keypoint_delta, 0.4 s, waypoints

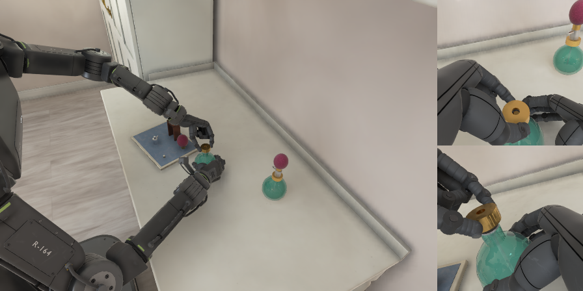R -28 643 638, -32 47 82, 93 -2 37, 65, tips 13 2 105, 18 77 106, 3 81 105, -10 77 103, -23 77 91. L -28 582 644, 29 82 -50, -87 2 -49, 16, tips 13 -19 105, 13 -58 106, 5 -37 55, -8 -35 49, -18 -34 44. Base. Camera 1446, 2 67 74, 100 -2 0

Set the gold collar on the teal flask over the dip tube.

R500501500514500506486501495t502544491i497474498m500486499r502492500l500500500 L500513501513500507486500492t500494499i500507499m500500500r500500500l500500500 B500500500
